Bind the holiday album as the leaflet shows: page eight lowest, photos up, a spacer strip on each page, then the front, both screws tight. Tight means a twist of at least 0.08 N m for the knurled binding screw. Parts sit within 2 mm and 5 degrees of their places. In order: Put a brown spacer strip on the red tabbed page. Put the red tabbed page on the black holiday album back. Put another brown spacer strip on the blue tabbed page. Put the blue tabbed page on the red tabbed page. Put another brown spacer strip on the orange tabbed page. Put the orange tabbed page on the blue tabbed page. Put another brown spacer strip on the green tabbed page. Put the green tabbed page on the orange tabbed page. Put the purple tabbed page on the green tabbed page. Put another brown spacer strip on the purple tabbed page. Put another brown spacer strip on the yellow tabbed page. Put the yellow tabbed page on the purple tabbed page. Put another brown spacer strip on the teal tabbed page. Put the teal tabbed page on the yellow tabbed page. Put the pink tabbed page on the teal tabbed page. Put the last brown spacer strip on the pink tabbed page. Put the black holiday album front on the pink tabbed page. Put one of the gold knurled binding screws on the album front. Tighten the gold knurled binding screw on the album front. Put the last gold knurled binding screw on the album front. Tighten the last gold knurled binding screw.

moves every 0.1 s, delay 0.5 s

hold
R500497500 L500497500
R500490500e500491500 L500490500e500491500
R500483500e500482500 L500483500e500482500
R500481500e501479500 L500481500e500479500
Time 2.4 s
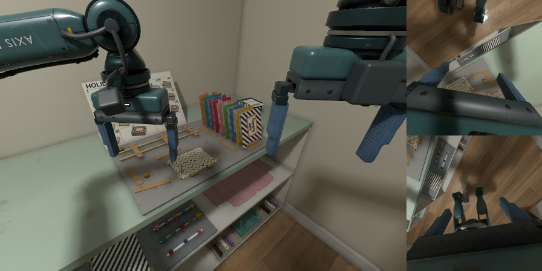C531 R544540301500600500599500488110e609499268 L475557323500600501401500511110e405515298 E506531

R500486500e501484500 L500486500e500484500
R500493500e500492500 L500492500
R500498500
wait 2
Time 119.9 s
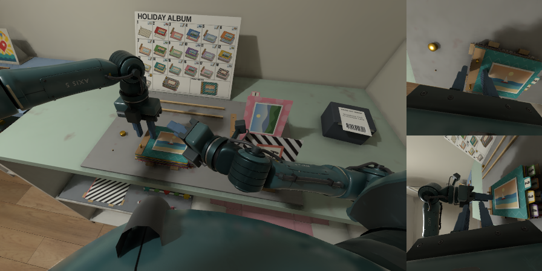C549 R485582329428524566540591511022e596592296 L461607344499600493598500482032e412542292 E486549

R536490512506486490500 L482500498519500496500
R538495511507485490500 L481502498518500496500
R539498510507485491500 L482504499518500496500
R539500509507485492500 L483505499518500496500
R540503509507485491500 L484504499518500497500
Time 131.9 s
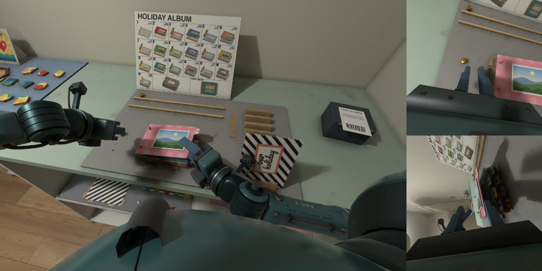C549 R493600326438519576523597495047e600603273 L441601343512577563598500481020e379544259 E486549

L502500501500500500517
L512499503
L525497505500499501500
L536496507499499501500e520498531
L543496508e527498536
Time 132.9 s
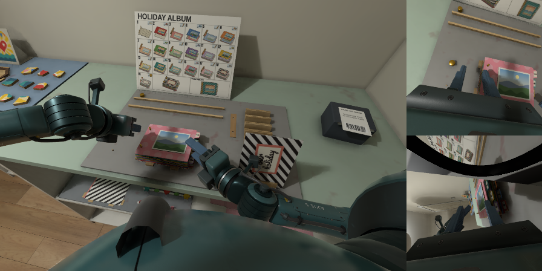C549 R497600325438519576524597495047e603601271 L453599346511577562598500482037e384545267 E486549

L552504511498499500500e550505526
L553506511498499500500e551505522
L553507510498499500500
L552508510
L551509509499500500500
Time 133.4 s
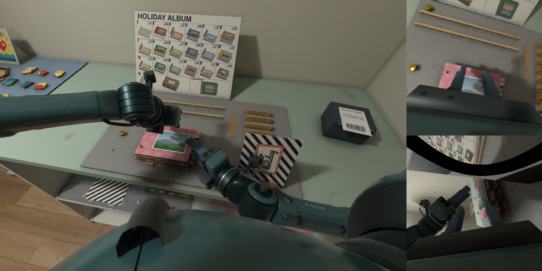C549 R496600325438519576524597495047e603602271 L481599351509580560599501484037e405545288 E486549

L550510508498500500500
L546510508498499500500
L536508506
L527506504500500500500
L515504504
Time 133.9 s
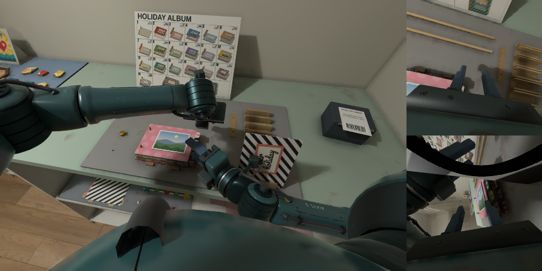C549 R496600325438519576524597495047e603601271 L510603357508582557599501486037e433548299 E486549

L507502502
hold
hold
hold
hold
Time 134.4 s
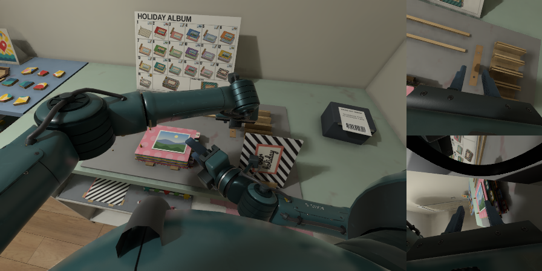C549 R496600325438519576524597495047e603601271 L530607360507584554599501487037e458552299 E486549

hold
L501509507
L501518513499499500500
L502521511
L501517505
L500511502
L500506501
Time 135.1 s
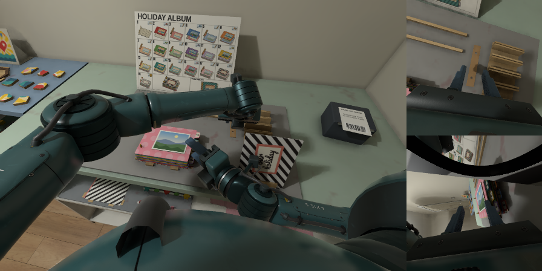C549 R496600325438519576524597495047e603601271 L531608361507583555599500487037e460552299 E486549

hold
hold
L500502500500500500500
L500502500500500500463
hold
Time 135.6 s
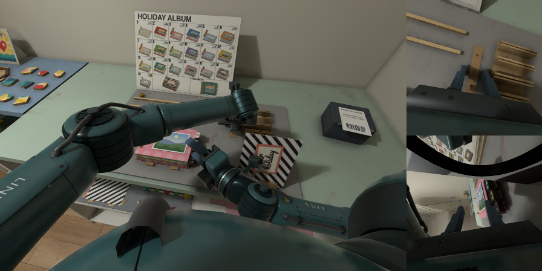C549 R497600325438519576524597495047e603601271 L532617365507584554599500487037e465557297 E486549

hold
hold
hold
hold
hold
hold
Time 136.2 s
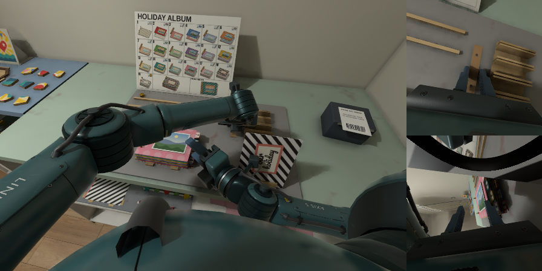C549 R496600325438519576523597495047e603601271 L532617365507584554599500487021e464557297 E486549

L498495500
L496488500
L487481497
L474478493
L462477490499501500500
L455478488
L452480486499501500500
L451482486e448486495
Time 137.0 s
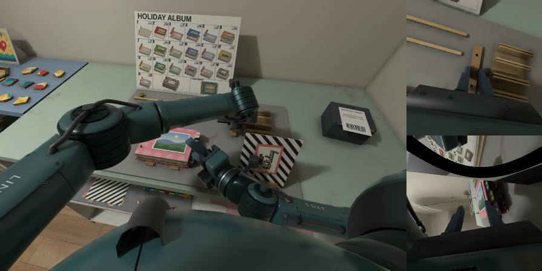C549 R496600325438519576523597495047e603601271 L531613364507584554599500487020e463556297 E486549

L449486486499501501500e448488490
L448491485e449491486
Re501500503 L447494484500501500500e448493481
L447496484500501500500e449495477
L447499484499501500500e451496473
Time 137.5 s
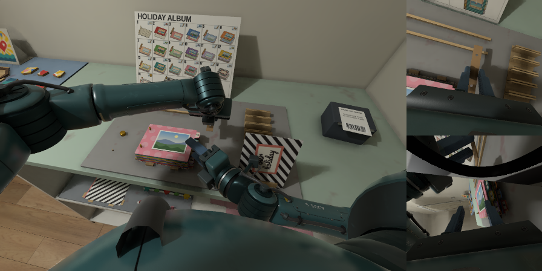C549 R497600325438519576523597495047e603601271 L509602358508584554599500486020e438549299 E486549

L448500485499502500500
L450503485
L453505486500501500500
L462507489
L471508492
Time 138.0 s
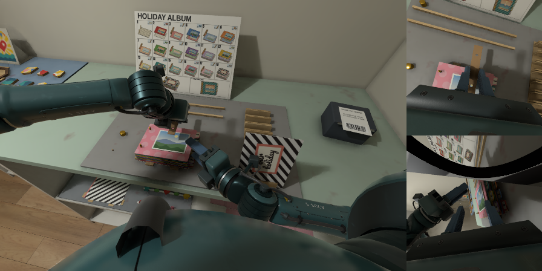C549 R497600325438519576523597495047e603601272 L481597350508584554599501484020e410544291 E486549

L483506495500500500500
L493503497
L498501499
L499500500
hold
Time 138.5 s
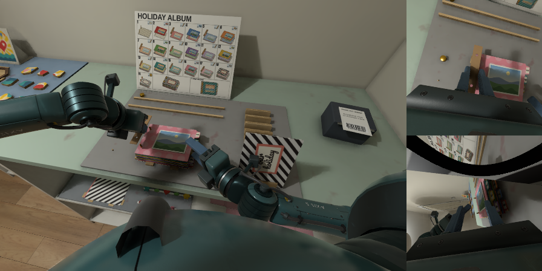C549 R497600325438519576524597495047e604601272 L456599343510584554598500482020e390545274 E486549

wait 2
L507502499501500499500
L513504498502500499500e505501506
L515505498503500500500
L513504498503500500500
L509504498
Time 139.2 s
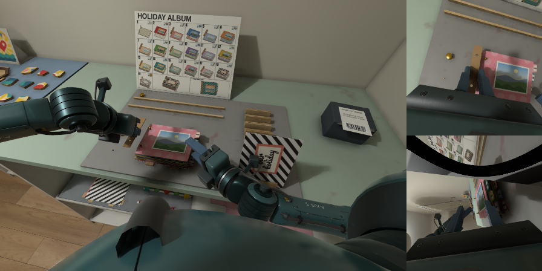C549 R497600325438519576524597495047e603601272 L453601342510584554598500482020e386545270 E486549

L504503499
L501504500
L500505500
L500506500
L500506500
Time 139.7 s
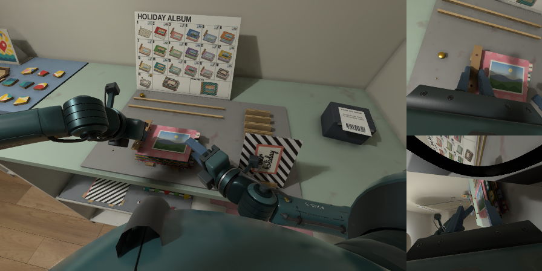C549 R496600325438519576524597495047e603601272 L459603341510582557598500482020e389547273 E486549

L500505500
hold
hold
hold
hold
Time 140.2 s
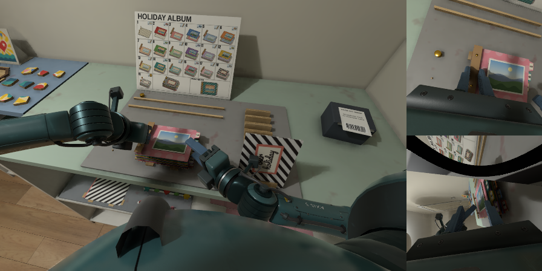C549 R496600325438519576524597495047e603601272 L460605341510582557598500482020e389549273 E486549

L500499500
L500498500
L501498500
hold
L500500500
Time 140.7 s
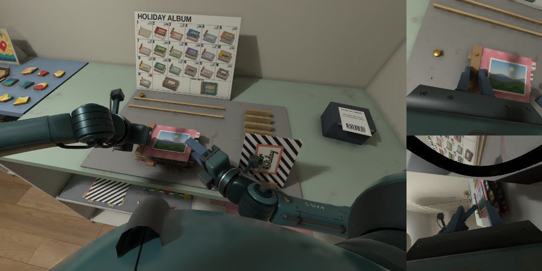C549 R496600325438519576524597495047e603601272 L460606341510582557598500482020e389549273 E486549

L500502500
hold
hold
L500501500
hold
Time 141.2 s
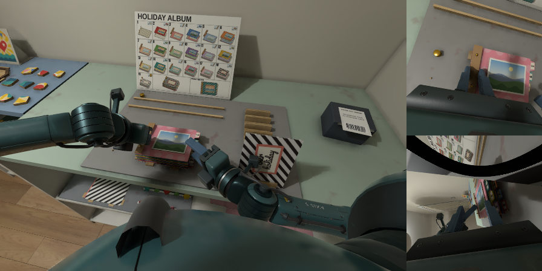C549 R497600325438519576524597495047e603601272 L460606341510582557598500482020e389549273 E486549

hold
R492492500502497497475
R484484501504494495500 L500501500500500500512
R479477502505491493500
R477473502506489492500 L500498500
R478469504507488491500e488482545 L500490499
R482466506506486490500 L498482499499500500508
R490465508506485490500 L492484503495500501500
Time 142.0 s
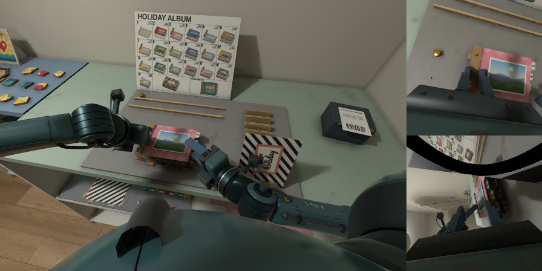C549 R495599325437519576525597497042e603601273 L460606341510582557598500482020e389549273 E486549

R500465509505484490500 L485490508490500502500
R510465509503484489500 L479498512486500503500
R519466507502485488500 L476504514483500503500
R525472504502485488500 L473509516482500503500
R529481501503486489500 L472512516482500504500
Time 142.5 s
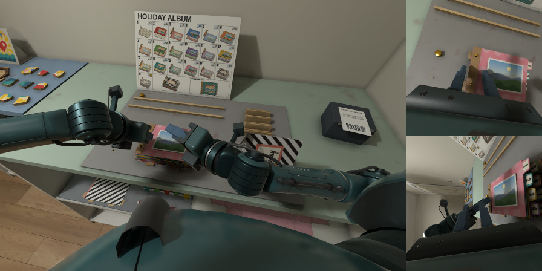C549 R484583327426522564539591514022e596594294 L460603341510582556598500482040e389547273 E486549

R532488498504486490500 L473515515482500504500
R534493496505486490500 L475516514482500504500
R536497495506486491500 L479515512485500503500
R537502492507486492500 L485511509489500502500
R538504491507485492500 L491506505494500502500
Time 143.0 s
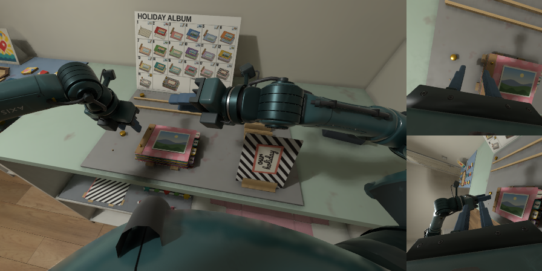C549 R491566331417535543550580533022e609564305 L448602347506594533598500482040e392543276 E486549

R539506490507485491500 L495503502497500501500
R539508489507485491500
R539509488508485491500
R539509488507485491500
R539510488507485491500 L500500501
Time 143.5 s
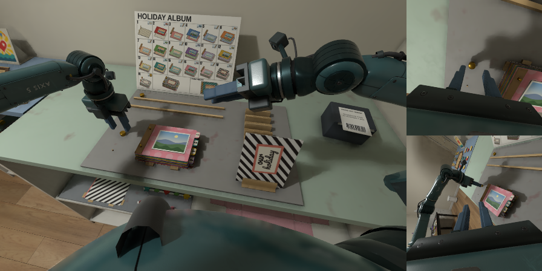C549 R510562329415545527552566554022e626546289 L436610354501600503598499481040e402545285 E486549

R538510488507485491500
R537510488507485491500
R535510489506486491500e502496483
R533509490506487491500e501499486
R529508491505488492500
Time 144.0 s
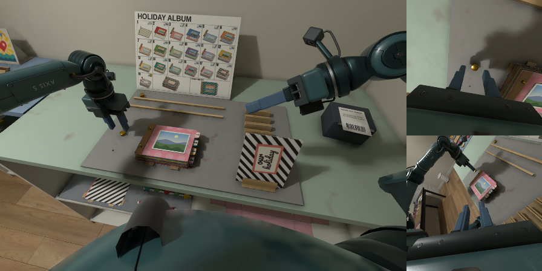C549 R531565324418556512545549575022e634539270 L435611354501600500598500481040e403546286 E486549

R526508492505489492500
R520506494504491494500
R515504496503493495500
R509503498
R504501499501498499500
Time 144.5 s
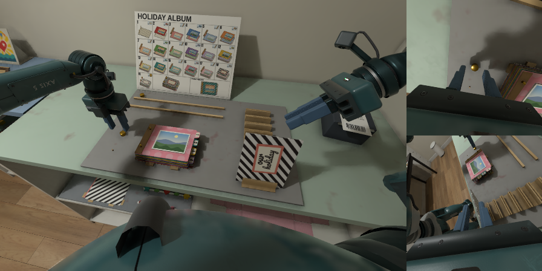C549 R550570318426568500530532590022e636534258 L435611355500600501598500481040e404546286 E486549

R501501499500499499500
hold
hold
hold
R494505499500500501500 L501507500
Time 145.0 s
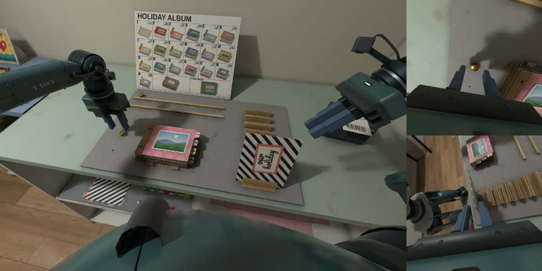C549 R560572315434575495519524595022e636533254 L435610355500600501598500481040e404546286 E486549

R488511499 L502514499
R485515499500500501500 L501517499
R485516498 L500514500
R488513498 L500510500
R493508500 L500506500
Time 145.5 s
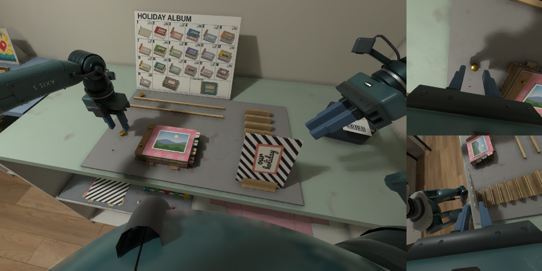C549 R561572315434575494519523595022e636533254 L435610355500600501598500481040e404546287 E486549

R497504500 L500503500
hold
hold
R500500500500500500478 L500502500500500500460
hold
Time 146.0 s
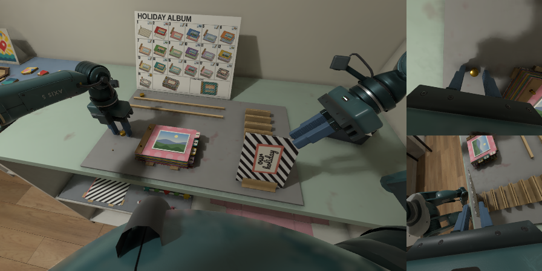C549 R554580314433574494518524595022e636534258 L435618354500600500598500481040e405549287 E486549

hold
hold
hold
hold
hold
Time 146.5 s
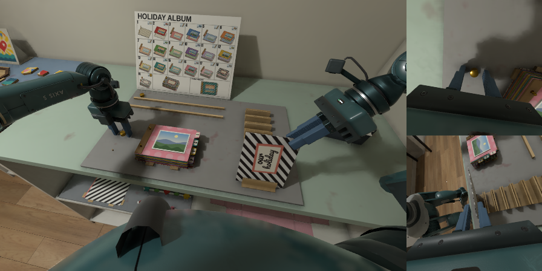C549 R553581314433574494518524595013e636534259 L435618355500600501598500481040e405549287 E486549

hold
hold
hold
hold
hold
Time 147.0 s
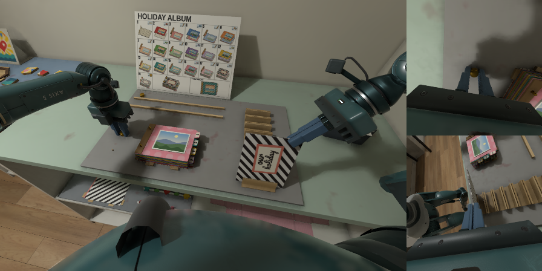C549 R553581314433574495519524595001e636534259 L435618355500600501598500481018e405549287 E486549

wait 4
R500496501 L501496500
R500490503 L501490500501500500500
R500481505 L501485499504500499500
R499474507 L502485496508500499500e482488487
R494476507498503503500 L502486493512500498500
R489482507495507507500 L504487491515500497500
R484488507493510510500 L505487491517500496500
R481492507492512511500 L505487490518500496500
R479497506492512511500 L505488490518500496500
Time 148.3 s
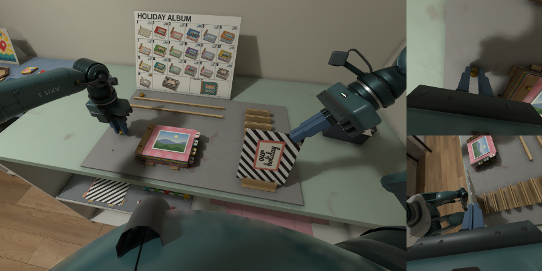C549 R553576315433574494518524595001e635535259 L436614354501600503598500481018e403547286 E486549

R477500506492513512500 L505488489518500496500
R476504505492513512500 L505490490517500496500
R475506505492513511500 L505491491516500496500
R474508505492513511500 L504493493513500497500
R475510505492513512500 L503494494510500498500
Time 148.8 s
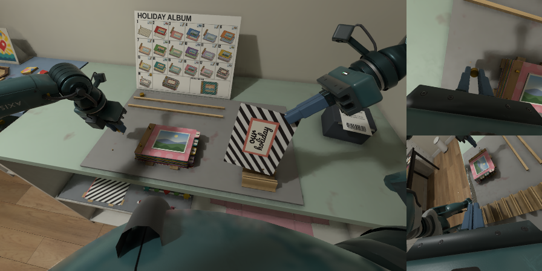C549 R546567319424565497527536589001e635536262 L438607350505595532598501482018e389543274 E486549

R475511505492513512500 L502496497506500499500
R475512504492512511500
R475513504492513511500
R476514504492513511500 L500501500500500500500
R476514503492513511500
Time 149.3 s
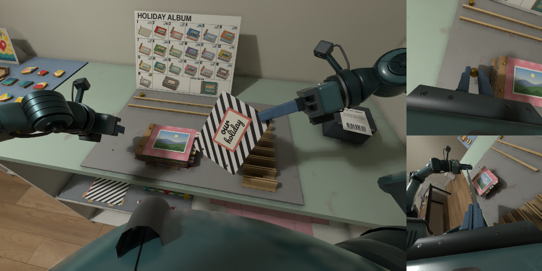C549 R533569322412548509538555574001e635537265 L440601345511580559598500482018e380546261 E486549

R477515502492513511500
R478515502492513511500
R479515502492514511500e488530519
R480516501492514511500e486536516
R481516500492514510500e484538514
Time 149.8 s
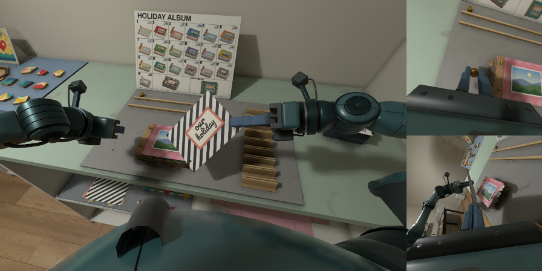C549 R520576325408531525539574555001e633542274 L441600344512577563598500482018e379547259 E486549

R483514499492514510500
R484515498492514510500
R486515498492514509500
R488514498492515509500
R490514498492515509500
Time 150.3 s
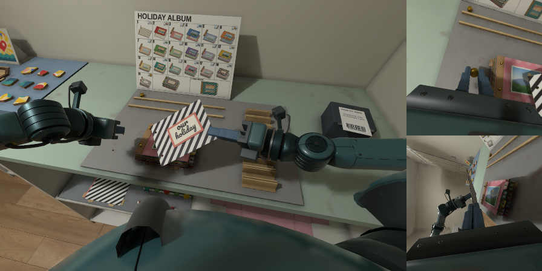C549 R508585326412517544534588533001e627557285 L441601344512577563598500482018e379547259 E486549

R493515499492513509500
R496514501493511507500
R498512502495508506500
R500508502498504504500
R500504501499502502500
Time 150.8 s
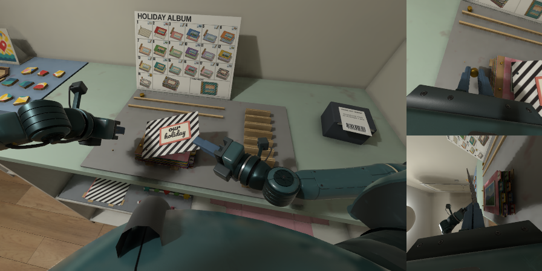C549 R500593325424510565523597511001e615578289 L441601344512577563598500482018e379547259 E486549

R500501500
hold
hold
hold
hold
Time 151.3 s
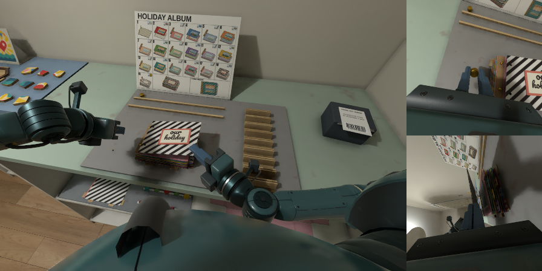C549 R498600325436509576511599498001e607591285 L441601344512577563598500482018e379547259 E486549

R492501502501501500500
R485502504501502500500
R487502503500501500500
R493502502
R498503500
R500504500
R500505500
